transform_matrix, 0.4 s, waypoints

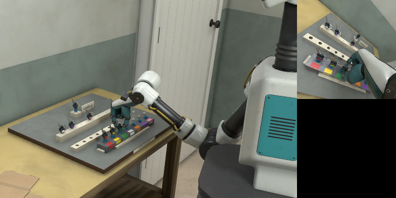R 520 -336 78, -1 0 -100, 93 -38 -1, 12, tips 15 28 125, 15 65 125, 7 44 66, -10 42 59, -22 41 53. Base. Camera 79 1024 773, 23 -90 -38, -96 -28 9
matrix: 0.375 0.927 -0.009 0.520 0.927 -0.375 0.001 -0.336 -0.002 -0.008 -1.000 0.078; gripper: 0.012; thumb: 0.015 0.028 0.125; index: 0.015 0.065 0.125; middle: 0.007 0.044 0.066; ring: -0.010 0.042 0.059; little: -0.022 0.041 0.053
base: 0.000 0.000 0.000

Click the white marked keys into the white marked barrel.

matrix: 0.375 0.927 -0.008 0.519 0.927 -0.375 0.001 -0.337 -0.002 -0.008 -1.000 0.085; gripper: 0.013; thumb: 0.015 0.026 0.125; index: 0.015 0.067 0.125; middle: 0.007 0.042 0.073; ring: -0.010 0.042 0.063; little: -0.021 0.040 0.058
